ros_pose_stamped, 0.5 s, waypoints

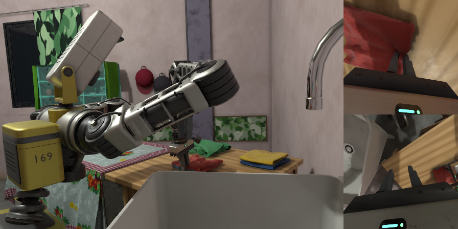R 333 -217 222, 0 -1 -100, 28 96 -1, 39. L 539 -12 22, 20 1 -98, -98 -5 -20, 14. Base. Camera -309 -838 400, 68 72 -12, 72 -69 -5
right_pose: {position: {x: 0.3325, y: -0.2166, z: 0.2220}, orientation: {x: -0.143, y: -0.990, z: 0.005, w: 0.002}}
right_gripper: {position: 0.0386}
left_pose: {position: {x: 0.5386, y: -0.0117, z: 0.0220}, orientation: {x: -0.721, y: 0.685, z: -0.069, w: 0.075}}
left_gripper: {position: 0.0144}
base: {forward: 0.0000, left: 0.0000, turn_left: 0.000}

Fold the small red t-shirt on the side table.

left_pose: {position: {x: 0.5374, y: -0.0115, z: 0.0215}, orientation: {x: -0.721, y: 0.685, z: -0.068, w: 0.074}}
left_gripper: {position: 0.0074}
base: {forward: 0.0003, left: 0.0000, turn_left: 0.000}
